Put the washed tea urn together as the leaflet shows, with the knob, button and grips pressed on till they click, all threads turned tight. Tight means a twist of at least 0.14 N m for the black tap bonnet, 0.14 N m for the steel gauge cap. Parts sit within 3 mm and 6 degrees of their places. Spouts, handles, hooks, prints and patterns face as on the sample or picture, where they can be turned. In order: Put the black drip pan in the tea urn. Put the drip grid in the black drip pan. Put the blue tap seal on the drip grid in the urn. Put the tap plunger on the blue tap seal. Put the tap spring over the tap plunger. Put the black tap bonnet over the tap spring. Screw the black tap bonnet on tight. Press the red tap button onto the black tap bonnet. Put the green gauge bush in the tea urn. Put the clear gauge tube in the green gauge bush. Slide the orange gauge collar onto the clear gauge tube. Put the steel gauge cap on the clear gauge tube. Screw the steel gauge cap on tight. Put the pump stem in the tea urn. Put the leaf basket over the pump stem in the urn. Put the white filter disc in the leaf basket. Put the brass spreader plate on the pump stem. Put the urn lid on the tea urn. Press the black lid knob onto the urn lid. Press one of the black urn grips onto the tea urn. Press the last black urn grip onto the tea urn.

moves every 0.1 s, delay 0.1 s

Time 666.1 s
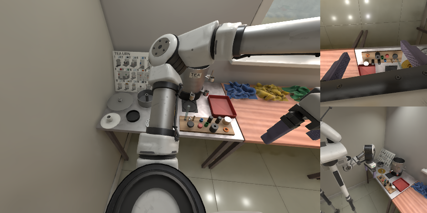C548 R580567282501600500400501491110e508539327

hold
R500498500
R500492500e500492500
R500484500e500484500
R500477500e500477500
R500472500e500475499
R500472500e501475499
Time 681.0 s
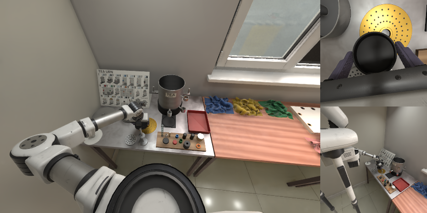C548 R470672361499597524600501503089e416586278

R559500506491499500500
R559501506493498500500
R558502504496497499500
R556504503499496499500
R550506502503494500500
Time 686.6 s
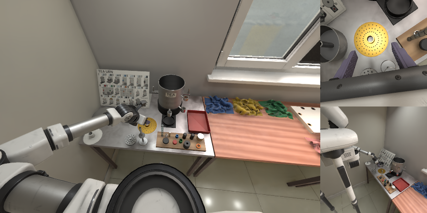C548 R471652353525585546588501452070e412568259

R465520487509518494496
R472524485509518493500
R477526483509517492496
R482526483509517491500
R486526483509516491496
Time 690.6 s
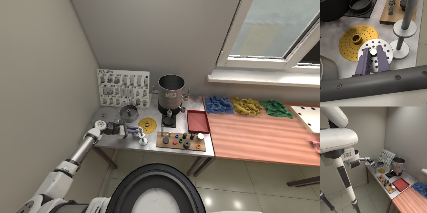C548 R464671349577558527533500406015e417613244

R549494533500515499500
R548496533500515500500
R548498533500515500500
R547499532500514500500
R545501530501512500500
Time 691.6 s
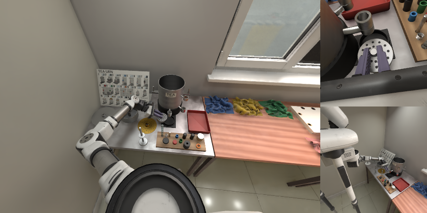C548 R504671377581558493492499400015e434615296

hold
hold
R509503500
R519507500
R527508498
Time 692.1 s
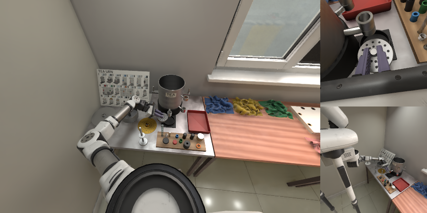C548 R506672377582558493492499400015e435615297

R526507498
R522504498501500500500
R515501499
R508500500
hold
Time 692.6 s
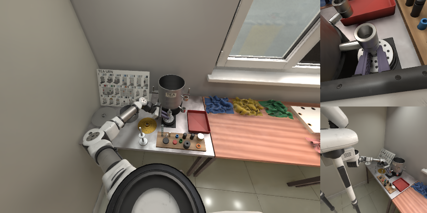C548 R517674377581558494493500400015e438618299

R501502498
R500505498
R500508497
R500511497
R499514497
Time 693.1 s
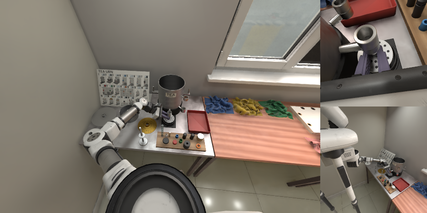C548 R517675377582557495493501400015e438619299

R500515497499501502500
R501512499
hold
R499500500
hold
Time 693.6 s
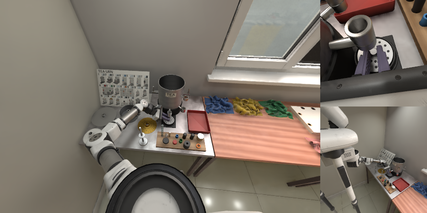C548 R517679376581558494492500400015e439620299

hold
hold
R500500500500500500510
R500500500500500500509
hold
hold
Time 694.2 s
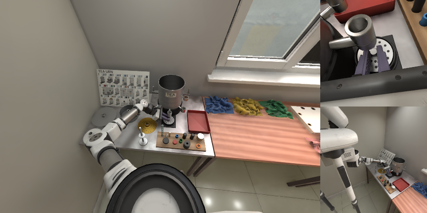C548 R517679376581558493492500400022e439620299

hold
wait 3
R496498500500499498500
R490494501500497496500
R475485503500493497500
R463476503500488500504
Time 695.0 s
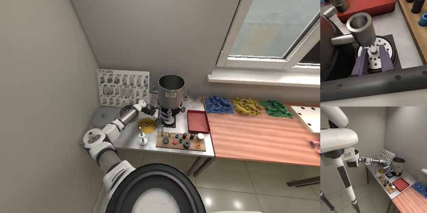C548 R515678376583555496495500400024e438621297

R465470499500484505500e467476472
R479471492499483508500e466467471
R496474484498484511500
R507477479497485513500
R518480474497486514500
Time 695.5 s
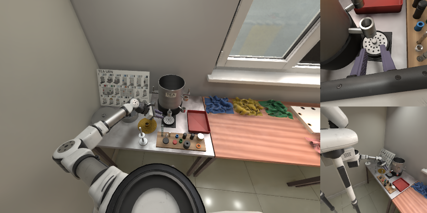C548 R504664372574565516521500402028e424608285

R524485472496486514500
R528491470495486513500
R528496470495487512500e515430529
R528502469494487511500e516460525
R529507470494486511500e515493523
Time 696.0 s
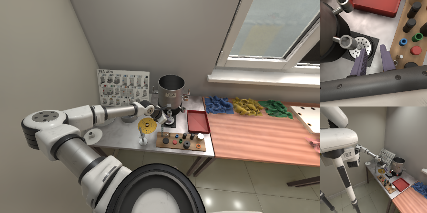C548 R516659359552581526543501410028e422574291

R527513471494485510500e514514522
R525516473494485509500e516522524
R520520476494485508500
R515523480495486506500
R508525487497489504500
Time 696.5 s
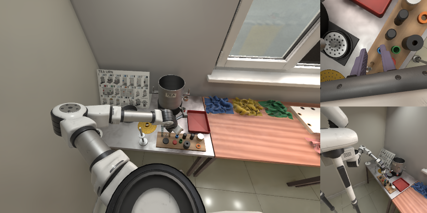C548 R529667345532591528564501423028e430579303

R502524494499492501500
R498518499
hold
R500502500500499500500
hold
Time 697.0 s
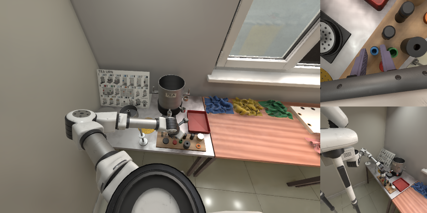C548 R530675343528592529571501429028e432589305

R500500500
hold
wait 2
R499500501
hold
hold
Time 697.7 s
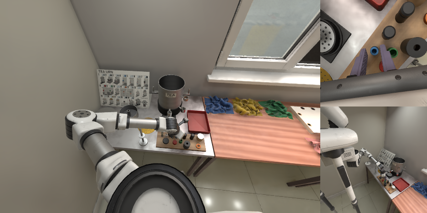C548 R530675343528592529571501430028e432589305

hold
R501505500
R501511499
R501513499
R500511500501500500493
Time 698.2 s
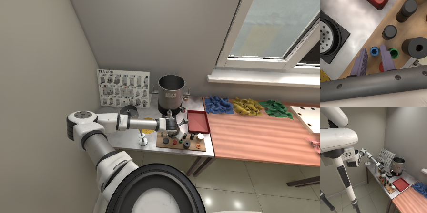C548 R530678343528592529571501430028e432591305

R500507500
hold
hold
R500500500500500500493
hold
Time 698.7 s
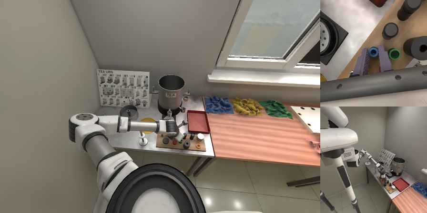C548 R530680343528591530571501430019e433594304

hold
hold
R500500500500500500493
R500500500500500500504
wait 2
R500491500
R500480501e499484502
R500470505499496501500e500477505
R500467511498491501500e503478507
R499465519498487501500
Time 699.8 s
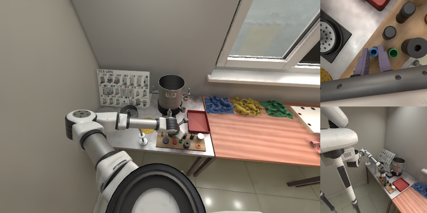C548 R530673344527591530573501431019e432588305

R496465526499484501500
R491465533500481501500
R488467537500480500500
R485471539501479499500
R483476540501479499500
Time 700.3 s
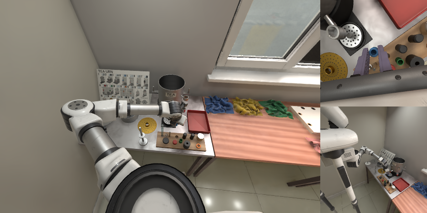C548 R527656357517592535589501454019e434579308

R483481538501480500500
R484487536501482500500
R486495530502484500500
R488501524502488500500
R493502514501493500500
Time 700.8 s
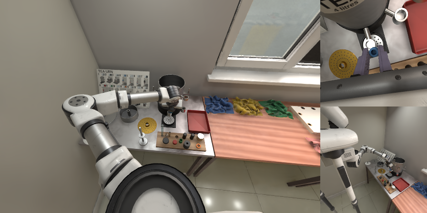C548 R518647375506592540599500486019e437577310

hold
hold
hold
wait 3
R501501500
hold
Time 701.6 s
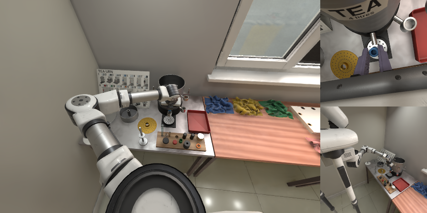C548 R517648378503591541600500492019e438578311

hold
hold
R500504499
R499509499501499500500
R499511500501497499500
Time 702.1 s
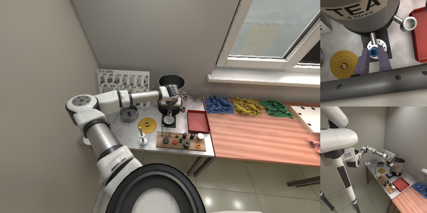C548 R517649378503591541600500492019e438578311

R500509500500495499500
R500506500500490500500
R500505500500486501500
R499504500500483501500
R499504500500483500500
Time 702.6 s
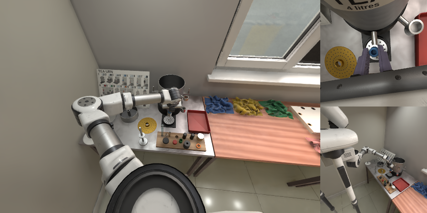C548 R517653378497591542600500507019e439581313

R500506500500484500500
R500506500500485500500
R500505500500490500500
hold
hold
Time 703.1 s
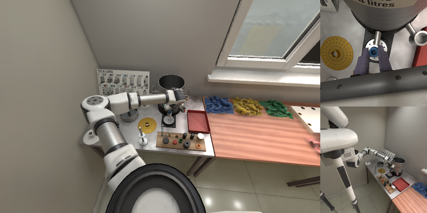C548 R516654378488591540595500530019e444584317

R500507500
R500511500
R500514500
R499514500e500502500
R499511500e500501500
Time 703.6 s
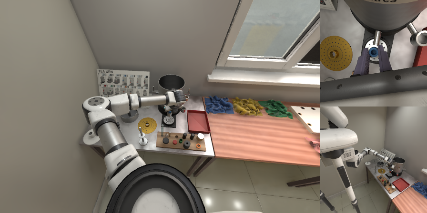C548 R517657378488590541595499530019e444585317

hold
R500505500
R500502500498501500510
R500502500498501500509
hold
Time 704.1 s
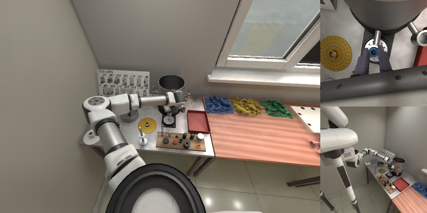C548 R516657378488591540595499530019e444585317

hold
R500500500500500500500
hold
hold
R500500500
hold
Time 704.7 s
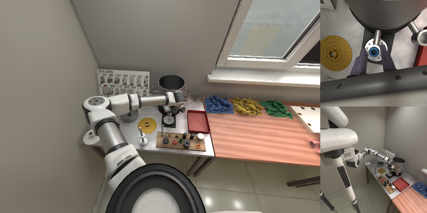C548 R516658378488591540595499530028e444585317

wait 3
R500495500
R501490498
R503489486500496500500
R506494472499492500500
R507500458499489500500
R506506451499488500496
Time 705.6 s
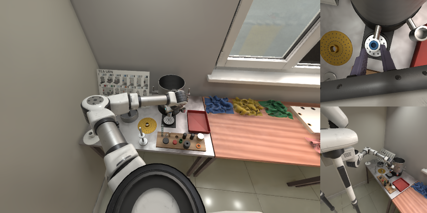C548 R518654373486591539594499535028e444583317

R502513448500487501500
R497519450500487501500
R492525457500488501500
R489527467499490500500
R491519481499494500500
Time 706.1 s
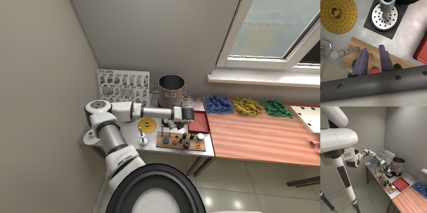C548 R518661349478591535584500554024e444590316

hold
hold
hold
R500509501
R500519501
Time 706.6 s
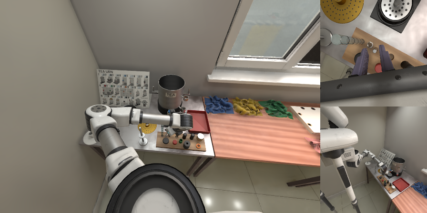C548 R516666344476591533581500558024e443593314

R500523500
R500520500500500500492
R500513500
hold
hold
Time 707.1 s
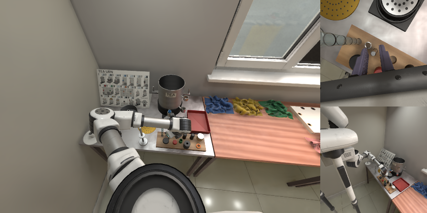C548 R516675344476591533581500558024e444598314

hold
R500500500500500500493
hold
R500500500500500500497
hold
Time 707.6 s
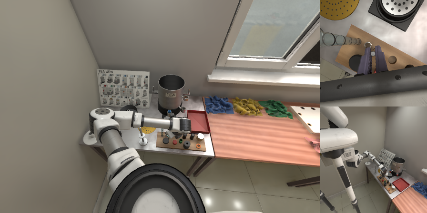C548 R516675344476591533581500558009e444598314

R500500500500500500497
hold
R500500500500500500497
hold
R500498500
R500488500
R500475502
R501463509500499500500
R502458519500497500500
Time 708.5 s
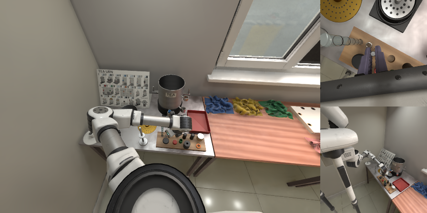C548 R516669345476591533581500558008e443596314

R502455529500496500500
R502455535500495500500
R501458540500494500500
R500462542500493500500
R500470542500494501500
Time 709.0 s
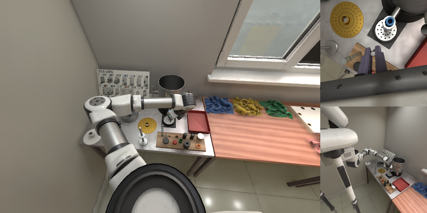C548 R517647361474591531576500565008e445585318

R500477539501494501500
R500490534501495500500
R499499527501496500500
R499503516
R500502506
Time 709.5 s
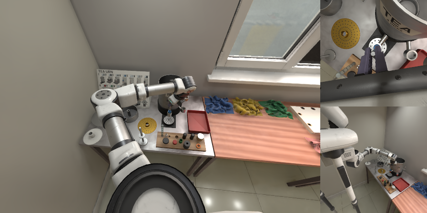C548 R516640377470591529570500571008e452581322

hold
hold
hold
R500505500
R500509500
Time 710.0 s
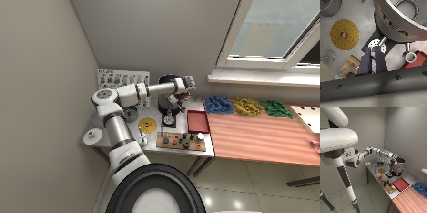C548 R516640378470591529570500571008e452581323

R500511500499503500500
R500509500499506500500
R500506500500512500500
R500505500500517500500
R500504500500520500500
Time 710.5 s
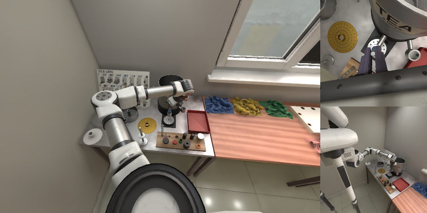C548 R516645378474591532578501563008e451582322

R501505500500520500500
R501507500500519500500
R500508501500517500500
R500507500499511500500
R500506500499505500500
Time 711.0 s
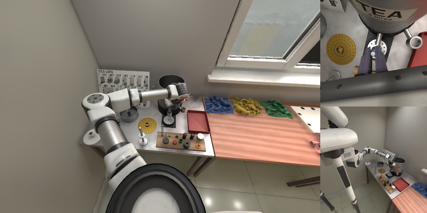C548 R516647378485591539594501535008e445582318

hold
hold
hold
R500509500
R500514500
R500518500
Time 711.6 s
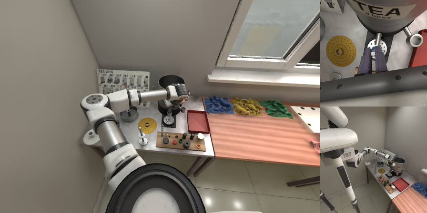C548 R517648378485591539594501533008e445582318

R500518500
R500514500
hold
R499505500
R499502500499500499510
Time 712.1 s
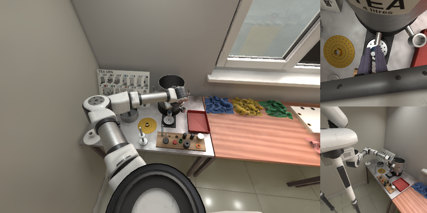C548 R517651379485591540594501533009e445584318

hold
R500502500499499500500
hold
hold
hold
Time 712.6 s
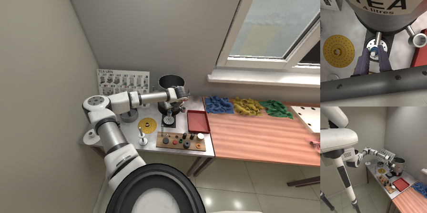C548 R516652378486591539594501533019e445584317

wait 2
R500490500
R500480499
R501476496500497500500
R502481492500493500500
R502488487500488500500
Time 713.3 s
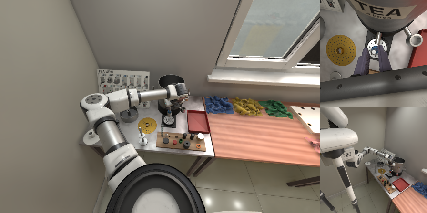C548 R517645378485591538594501534019e445581317

R502494484501486500507
R502502481500484500500
R501508480500482500500
R500514479500480500500
R499518479500479501500
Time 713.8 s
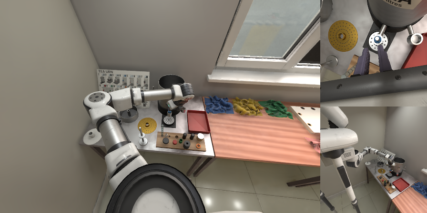C548 R518644369477591534583500556019e447581319

R498521478500479501500
R497524478500480500500e507508504
R496526478500480500500e506502504
R496527479500479500500e507506504
R495528480500479500500
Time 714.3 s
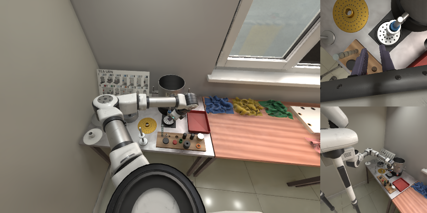C548 R517654359466591524558500582026e451586322

R495528481500480500500
R493527482500481500500
R492526483500482500500
R492524486500483499500
R491522488500485500500
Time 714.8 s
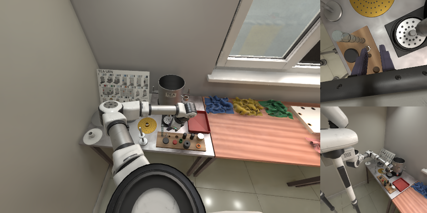C548 R514668349460591512527499596026e452596321

R491518490500488500500
R492514492500491500500
hold
hold
R500500500
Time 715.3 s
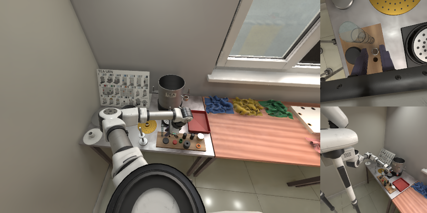C548 R510676345459591504508499600026e450602318

hold
hold
R500506501
R500513501
R500516500
R500513500499500500497
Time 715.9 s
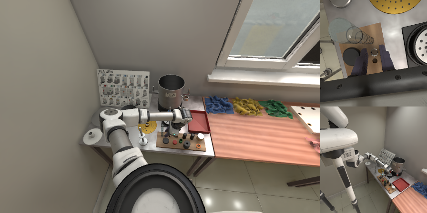C548 R510679345459591504508499600026e451603318

R500508500
hold
hold
R500500500500500500497
hold
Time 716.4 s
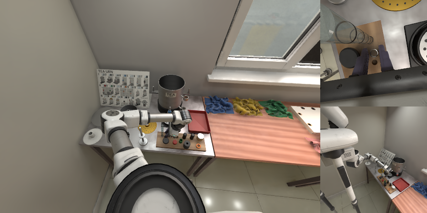C548 R510682345459591503508500600020e451605318

R500500500500500500497
hold
R500500500500500500497
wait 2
R500490500
R501479501
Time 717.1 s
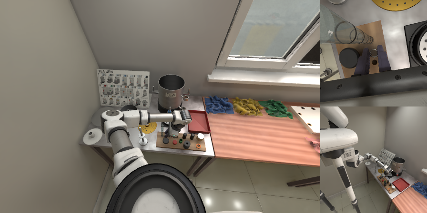C548 R510682345459591503508500600017e451605318

R504468506500504500500
R507463513500509500500
R509457520500513500500
R509454526500516500500e505460511
R507454530500519500500e505450510
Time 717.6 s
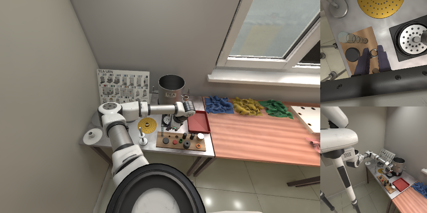C548 R513664351460591509521500598017e451596320

R506455533500520500500
R505458535500520500500
R504463535500520500500
R502471534500520500500
R502479532500519500500
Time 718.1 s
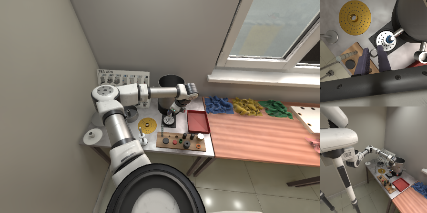C548 R515644367465591522553500585017e453577323

R502490528500516500500
R502499523500513500500
R500503513
R500502505501503500500
R500500500
